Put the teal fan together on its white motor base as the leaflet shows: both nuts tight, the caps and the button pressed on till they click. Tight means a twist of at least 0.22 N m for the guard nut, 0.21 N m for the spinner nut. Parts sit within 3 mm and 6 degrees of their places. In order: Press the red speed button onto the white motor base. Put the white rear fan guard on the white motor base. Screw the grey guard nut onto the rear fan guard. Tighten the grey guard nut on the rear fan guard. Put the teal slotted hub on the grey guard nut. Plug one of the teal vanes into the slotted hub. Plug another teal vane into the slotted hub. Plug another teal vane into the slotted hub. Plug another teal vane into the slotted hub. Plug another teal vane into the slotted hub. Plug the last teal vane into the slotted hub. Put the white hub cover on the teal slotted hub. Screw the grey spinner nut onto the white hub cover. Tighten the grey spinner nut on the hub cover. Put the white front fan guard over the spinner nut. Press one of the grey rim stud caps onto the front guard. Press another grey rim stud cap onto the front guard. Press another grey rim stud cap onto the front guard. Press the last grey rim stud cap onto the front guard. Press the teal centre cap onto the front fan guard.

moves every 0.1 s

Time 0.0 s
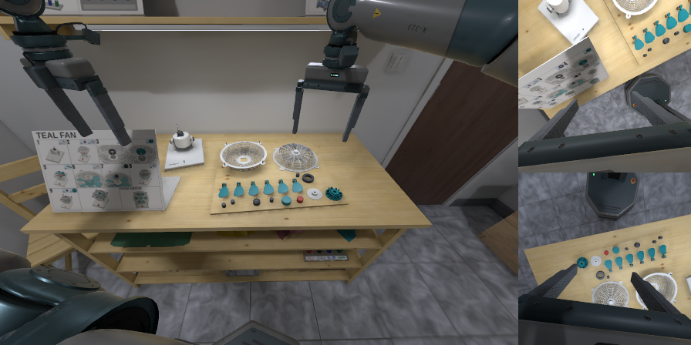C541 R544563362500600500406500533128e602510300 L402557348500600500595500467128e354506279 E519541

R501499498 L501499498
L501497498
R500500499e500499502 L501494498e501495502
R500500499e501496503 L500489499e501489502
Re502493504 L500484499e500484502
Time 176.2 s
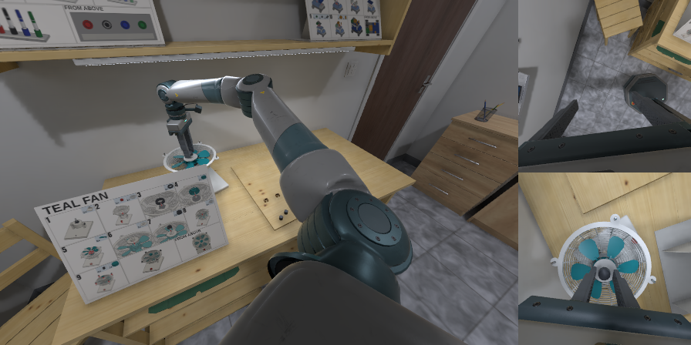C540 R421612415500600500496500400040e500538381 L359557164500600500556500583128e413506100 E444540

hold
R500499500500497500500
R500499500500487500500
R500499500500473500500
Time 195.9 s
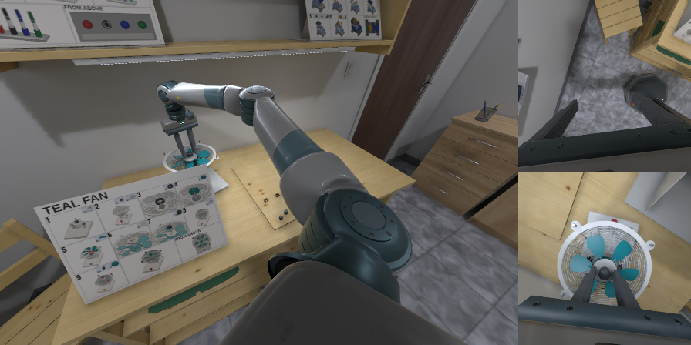C540 R421613415500600500435500424040e500546382 L359557164500600500556500583128e413506100 E444540

R501499499500477500500
R501499499500489500500
hold
hold
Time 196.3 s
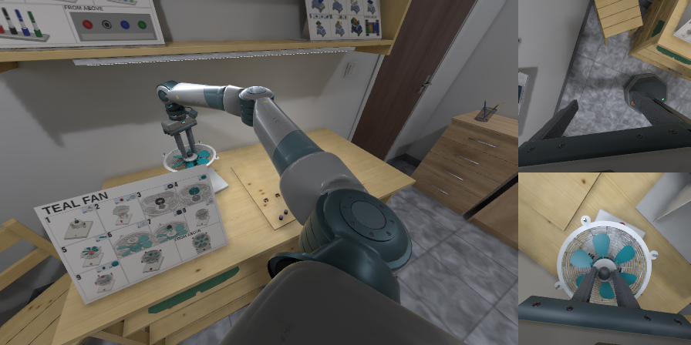C540 R421613415500600500447500415040e500546382 L359557164500600500556500583128e413506100 E444540

hold
R501499500500500500460
hold
hold
hold
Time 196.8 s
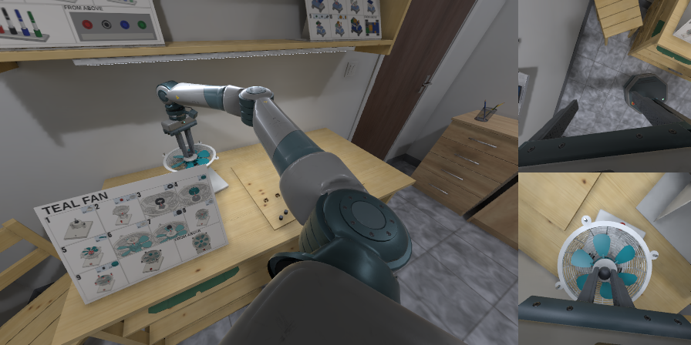C540 R421613415500600500447500415028e500546382 L359557164500600500556500583128e413506100 E444540

R501499499500506500500
R501499499500518500500
R501499499500535500500e495498499
R501499499500552500500
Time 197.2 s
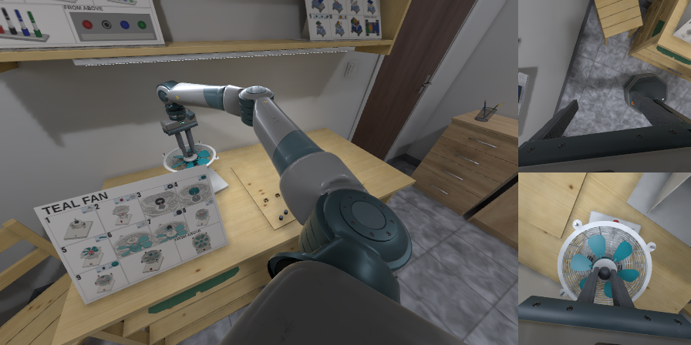C540 R421613415500600500428500431028e500546382 L359557164500600500556500583128e413506100 E444540

R501499499500563500500
R501499499500568500500
R501499499500570500500
R501499499500571500500e497496498
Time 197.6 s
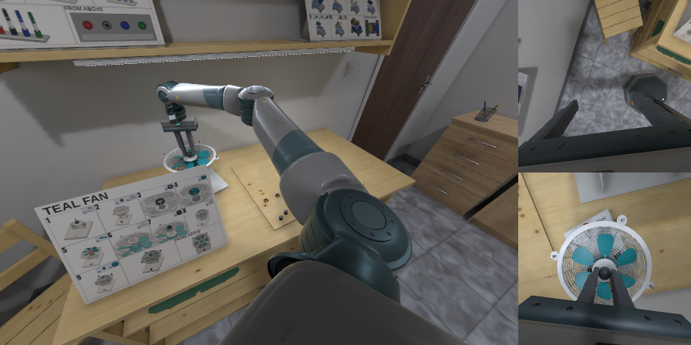C540 R421613415500600500400500502028e500545382 L359558164500600500556500583128e413506100 E444540

R501499499501571500500
R501499499501571500500
R501499499501571500500
R501499499500571501500
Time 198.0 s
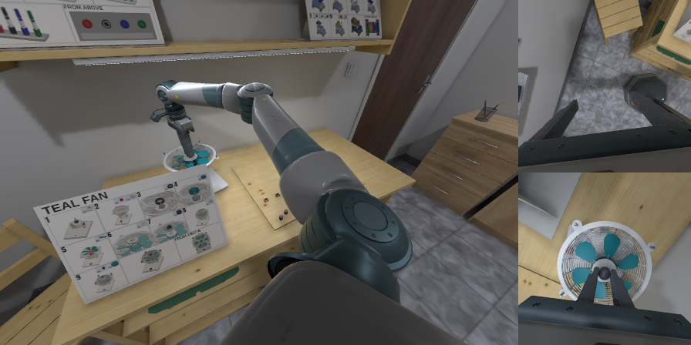C540 R421612415500600500433500575028e500543382 L359557164500600500556500583128e413506100 E444540

R501499499500571501500
R501499499501571501500
R501499499501571501500e499496499
R501499499501571501500
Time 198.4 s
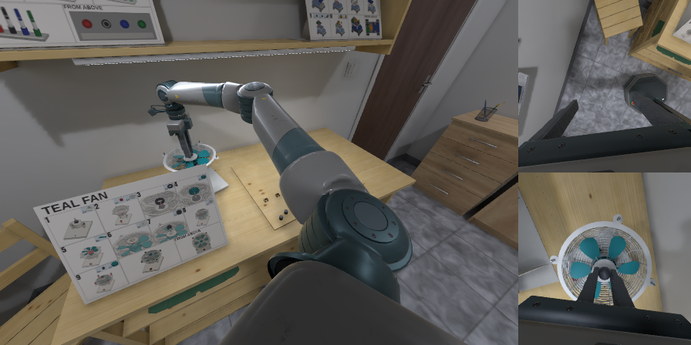C540 R421612415500600500499500600028e500543381 L359557164500600500556500583128e413506100 E444540

R501499499501571500500
R501499499501571500500
R501499499501571500500
R501499499501571500500
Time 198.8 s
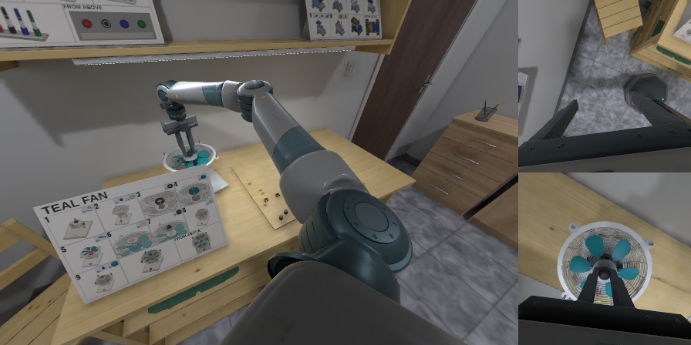C540 R421612415500600500572500569028e500542381 L359557164500600500556500583128e413506100 E444540

R501499499501571500500
R501499499501571500500e497495498
R501499499500571500500
R501499499500571500500
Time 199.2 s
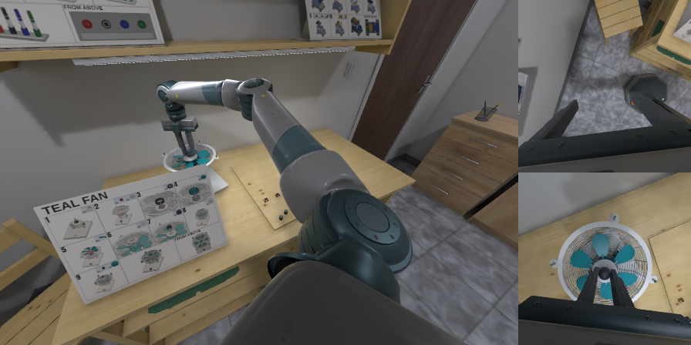C540 R421613415500600500599500484028e500541381 L359557164500600500556500583128e413506100 E444540

R501499499500571500500
R501499499500571500500
R501499499500571500500
R501499499500571500500
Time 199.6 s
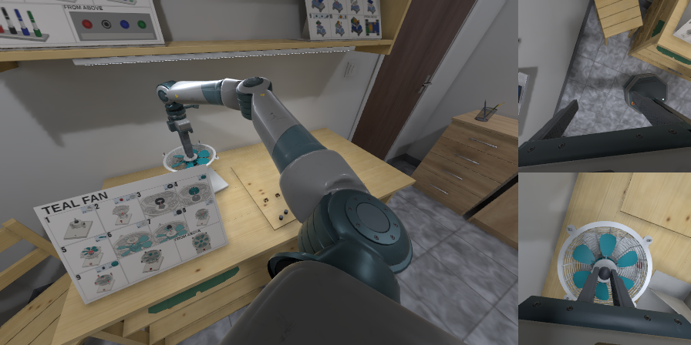C540 R421613415500600500555500417028e499540381 L359557164500600500556500583128e413506100 E444540

R501499499500565500500
R501499499500553500500e496496498
R501499499501536500500
R501499499501520500500
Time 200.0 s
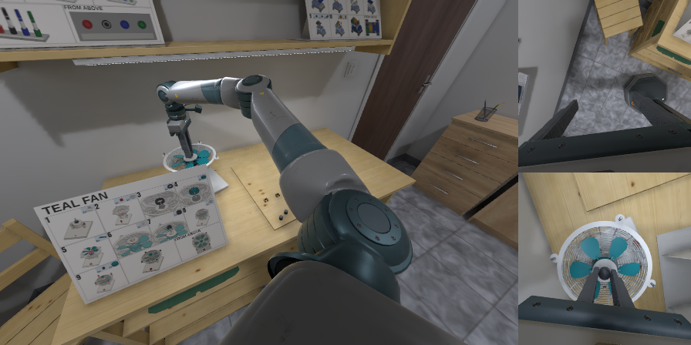C540 R421613415500600500501500400028e499539381 L359557164500600500556500583128e413506100 E444540

hold
hold
hold
hold
R501499499500500500512
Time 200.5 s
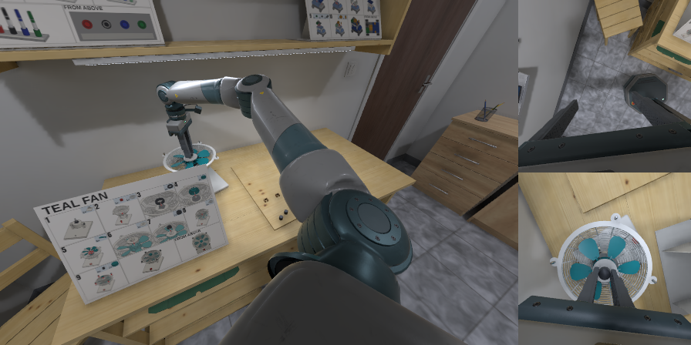C540 R421613415500600500496500400028e499538381 L359557164500600500556500583128e413506100 E444540

hold
hold
hold
R501500500501498500500
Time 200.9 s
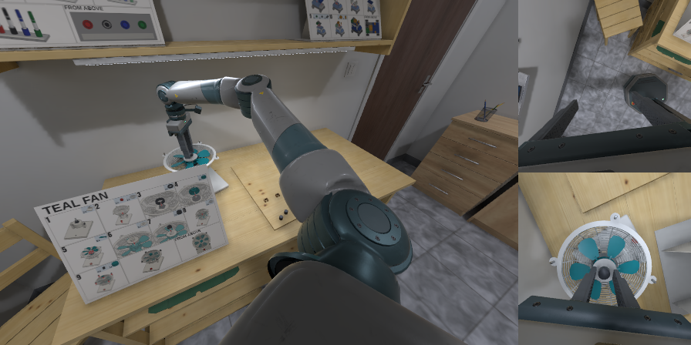C540 R421613415500600500496500400040e499538381 L359557164500600500556500583128e413506100 E444540

R501499500501487500500
R501499500500474500500
R501499500500457500500
R502500500500445500500
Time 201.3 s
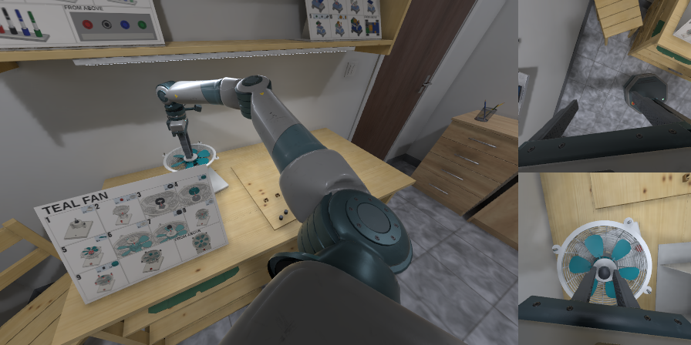C540 R421613415500600500529500404040e499539381 L359557164500600500556500583128e413506100 E444540

R502500500500438500500
R501499500500435500500
R501499500500435500500
R501499500500434500500
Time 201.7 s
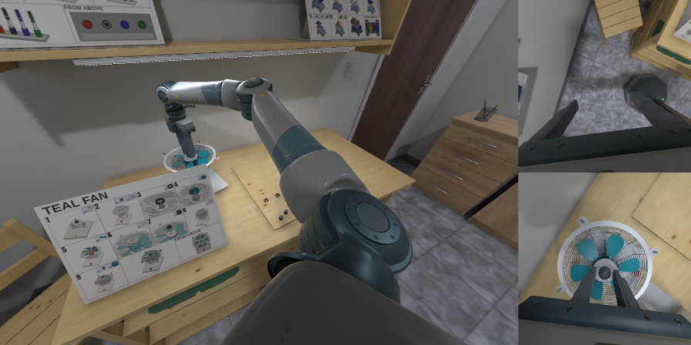C540 R421613415500600500581500441040e499540381 L359557164500600500556500583128e413506100 E444540

R501499500500434500500e498501499
R501499499500434500500
R501499499500434500500
R502499499500434500500
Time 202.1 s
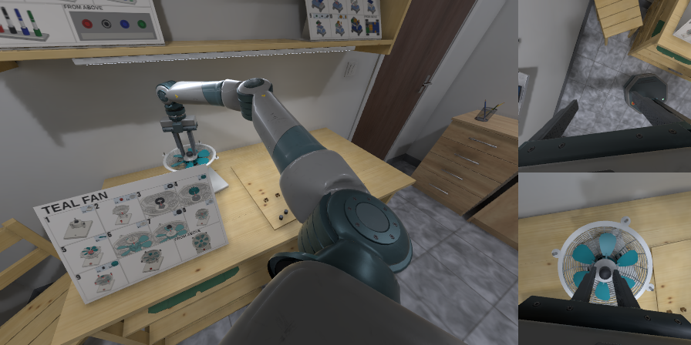C540 R421613415500600501597500523040e500541381 L359557164500600500556500583128e413506100 E444540

R502499500500434500500
R501499500500434500500
R501499500500434500500
R501499500500436499500
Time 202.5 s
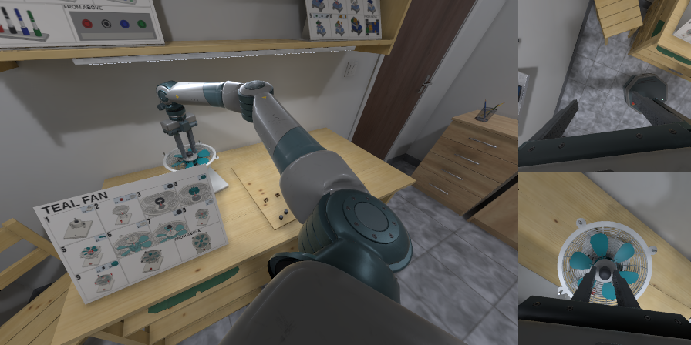C540 R421613415500600500562500578040e500542382 L359557164500600500556500583128e413506100 E444540

R501499500500444499500
R501500500500454500500
R501500500500470500500
R502499500500483500500
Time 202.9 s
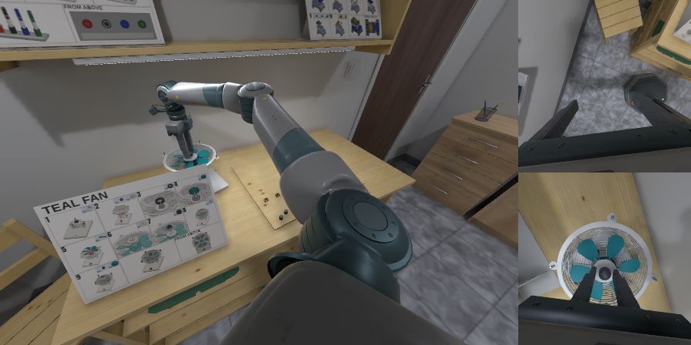C540 R421613415500600501508499600040e500543382 L359557164500600500556500583128e413506100 E444540

hold
hold
hold
R501499499500500500461
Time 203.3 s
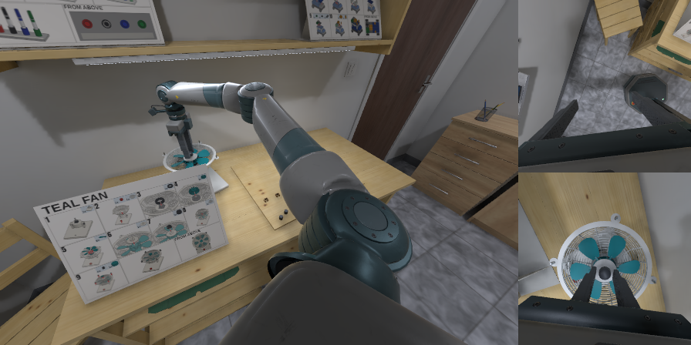C540 R421613415500600501504499600040e500543382 L359557164500600500556500583128e413506100 E444540

hold
hold
R501499499
R501499499499502500500
R501499499500512500500
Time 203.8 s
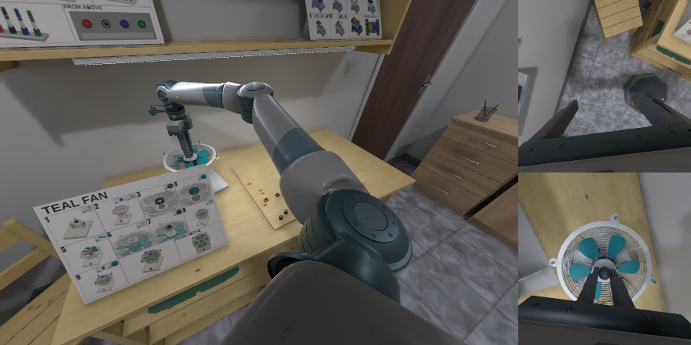C540 R421613415500600501504499600028e500543382 L359557164500600500556500583128e413506100 E444540

R501499499500526500500e498497498
R501499499500541501500
R501499499500552501500
R501499499500558501500
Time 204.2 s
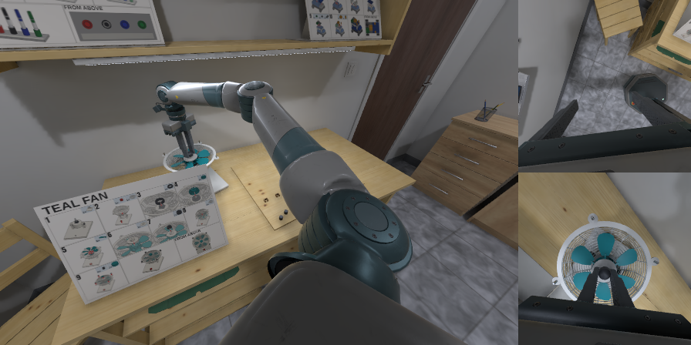C540 R421613415500600500550500587028e500542382 L359557164500600500556500583128e413506100 E444540

R501499499500561501500
R501499499500562501500
R501499499500562501500
R501499499500562501500e496496499
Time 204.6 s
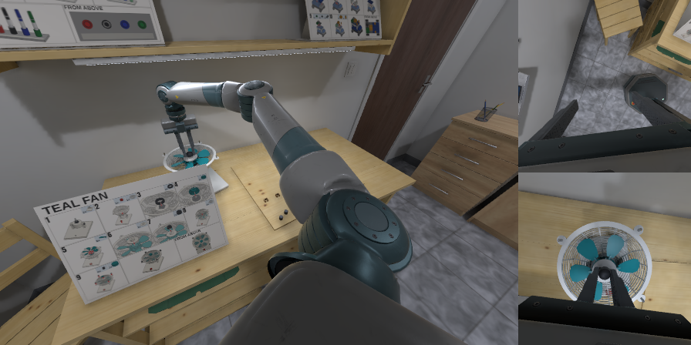C540 R421613415500600500594500533028e500542382 L359557164500600500556500583128e413506100 E444540

R501499499500562501500
R501499499500562501500
R501499499500561501500
R501499499500557501500
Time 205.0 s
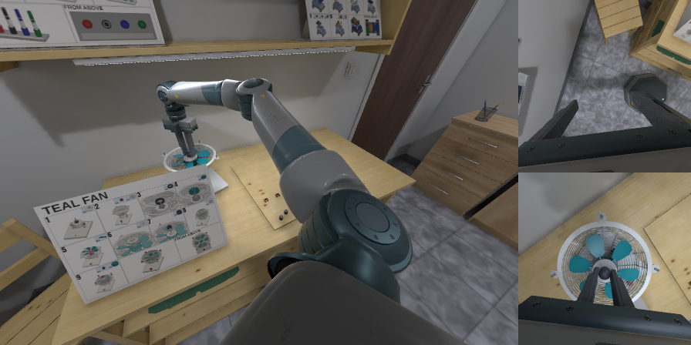C540 R421613415500600500593500464028e499540381 L359557164500600500556500583128e413506100 E444540

R501499499500551501500
R501499499500543501500
R501499499500536500500
R501499499500529500500
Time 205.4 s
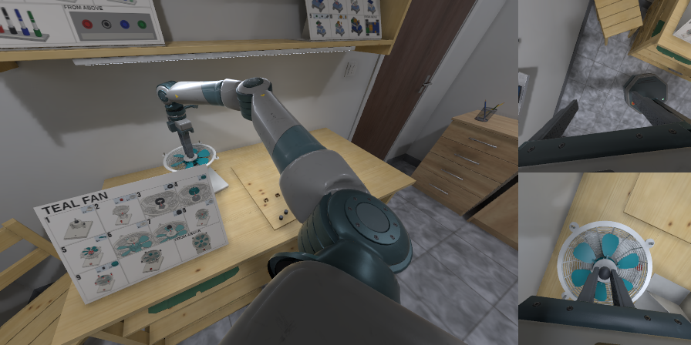C540 R421613415500600500565500424028e499540381 L359557164500600500556500583128e413506100 E444540

R501499499500524500500
R501499499500519500500
R501499499500516500500
R501499499500513500500
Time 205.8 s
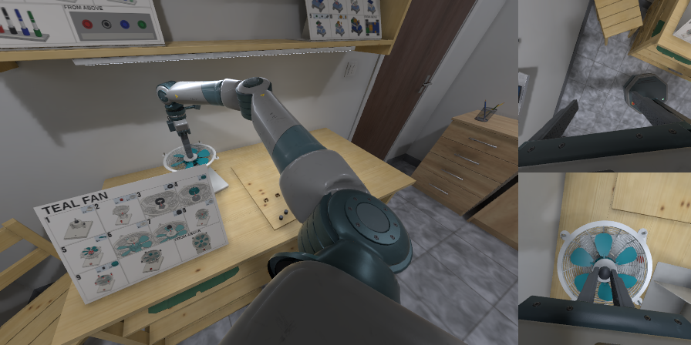C540 R421613415500600500550500414028e499540381 L359557164500600500556500583128e413506100 E444540

R501499499500511500500
R501499499500508500500
hold
hold
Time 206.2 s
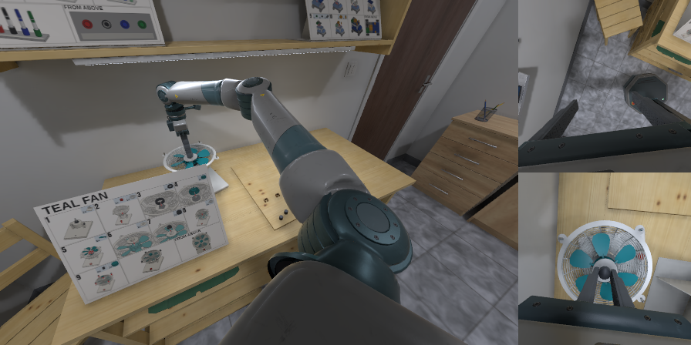C540 R421613415500600500543500410028e499540381 L359557164500600500556500583128e413506100 E444540

hold
R502499499500502500510
R502499499500502500509
hold
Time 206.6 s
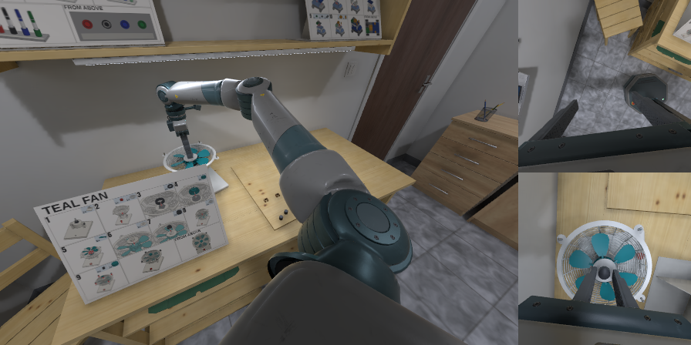C540 R421613415500600500542500409037e499540381 L359557164500600500556500583128e413506100 E444540

hold
R501498501
R501493500
R502486500
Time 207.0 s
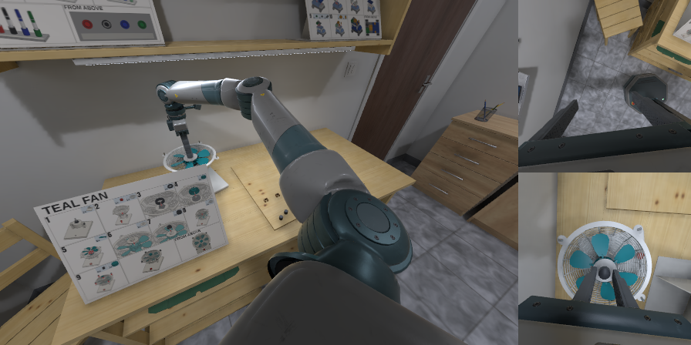C540 R421612415500600500541500409037e499540381 L359557164500600500556500583128e413506100 E444540

R506476501
R513469503e509483499
R529474508500498500500
R547483514500495500500
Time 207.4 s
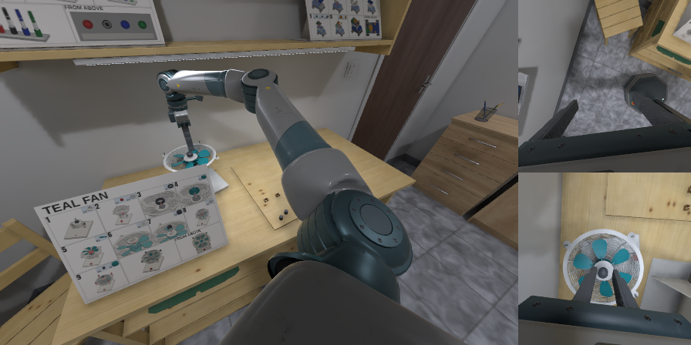C540 R424604416500600500541500409037e503535381 L359557164500600500556500583128e413506100 E444540

R564496519500492500500
R573504522500490500500
R577510523500489500500
R577511523500488500500
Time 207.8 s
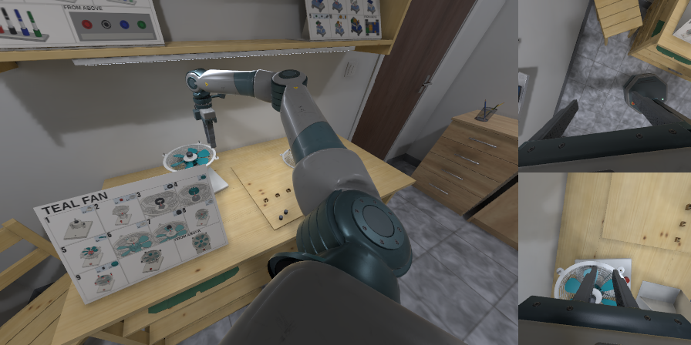C540 R450605424500600501552501415037e523536385 L359557164500600500556500583128e412506100 E444540

R577511523499488500500
R577511523499488500500
R578511523500488500500
R578511523500488499500
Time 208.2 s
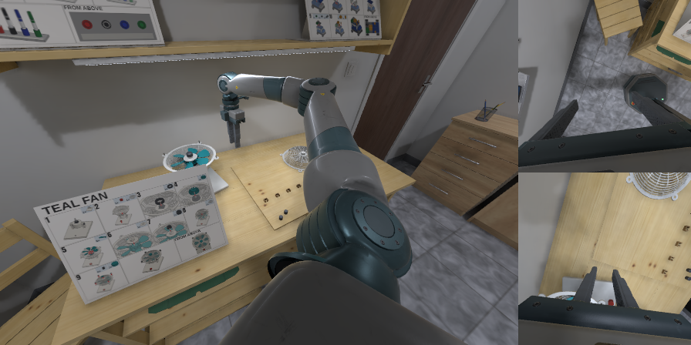C540 R472608431499600500562501422037e545541385 L359557164500600500556500583128e412506100 E444540

R578511523500488499500e551511491
R577511522500488499500
R577511522500488500500
R577511522500488500500
